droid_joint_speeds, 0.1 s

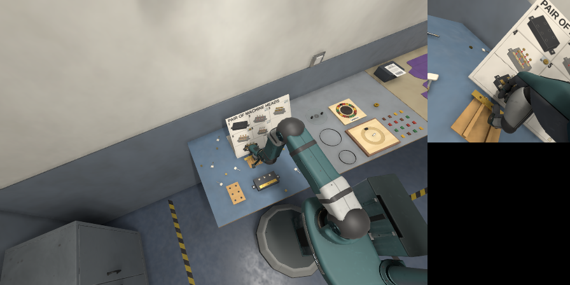R joints 71 68 109 -39 4, 250 -486 29, 8 -7 -99, 27 -96 9, 9, tips 17 30 107, 18 64 108, 6 43 74. Torso joints 878. Base. Camera 409 46 1205, 6 -50 -87, -98 12 -13

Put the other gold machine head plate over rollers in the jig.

[0.00, 0.09, -0.07, -0.02, 0.00, 0.91, 0.000, 0.000, 0.000, 0.000, 0.000, 0.000, 0.000, 0.000, 0.000, 0.000, 0.000, 0.000, 0.00]
